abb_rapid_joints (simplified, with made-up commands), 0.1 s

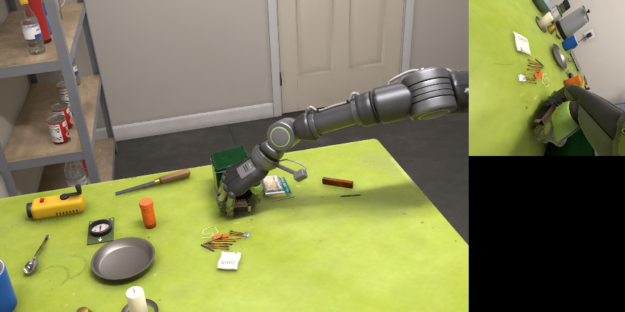R joints 108 23 -59 59 72 -32 -54, 464 -633 19, -17 -22 -96, 82 -57 -2, 47, tips 15 20 113, 25 80 113, 7 86 114, -12 87 111, -28 81 98. Torso joints 674. Camera 1298 19 764, -68 -54 -50, -58 81 -9
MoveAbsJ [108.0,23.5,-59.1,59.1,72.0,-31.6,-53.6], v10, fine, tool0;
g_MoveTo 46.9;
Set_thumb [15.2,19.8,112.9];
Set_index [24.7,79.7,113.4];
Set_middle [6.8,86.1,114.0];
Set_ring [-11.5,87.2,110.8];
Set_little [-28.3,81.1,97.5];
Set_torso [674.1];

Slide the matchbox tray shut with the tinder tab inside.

MoveAbsJ [107.9,23.4,-59.0,59.0,72.0,-31.6,-53.5], v10, fine, tool0;
g_MoveTo 33.5;
Set_thumb [16.2,19.8,112.9];
Set_index [24.8,79.7,114.4];
Set_middle [6.8,87.1,114.0];
Set_ring [-11.5,87.2,111.8];
Set_little [-28.2,81.2,98.4];
